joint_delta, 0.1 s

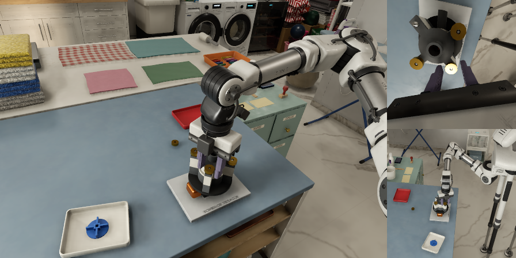R joints 31 109 -85 127 -71 83 160, 547 215 140, -1 0 -100, -90 -43 1, 40. Torso joints 678. Base. Camera 189 476 582, 70 -40 -60, -45 -89 7

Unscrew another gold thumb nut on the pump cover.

R502500501502498498501460 B500500500
